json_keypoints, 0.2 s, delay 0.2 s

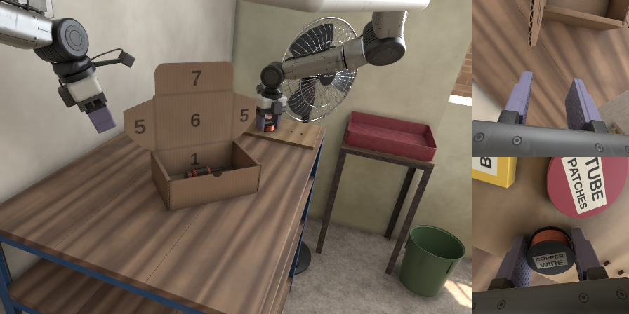R 400 -374 868, 0 0 -100, -25 -97 0, 49. L 364 202 1025, -9 -33 -94, -96 28 0, 43. Base. Camera -322 477 1329, 63 -62 -47, -67 -74 8
{"right": {"points": [399.4, -374.0, 988.4, 408.1, -340.9, 868.3, 391.1, -407.7, 868.4]}, "left": {"points": [375.3, 241.2, 1137.3, 334.1, 210.5, 1024.4, 394.1, 193.0, 1024.6]}, "base": [0.0, 0.0, 0.000]}

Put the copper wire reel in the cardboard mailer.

{"right": {"points": [398.4, -373.2, 1007.4, 406.7, -341.4, 887.3, 390.3, -405.7, 887.5]}, "left": {"points": [375.0, 241.2, 1137.1, 333.9, 210.5, 1024.2, 393.9, 193.0, 1024.4]}, "base": [-0.1, 0.2, 0.000]}
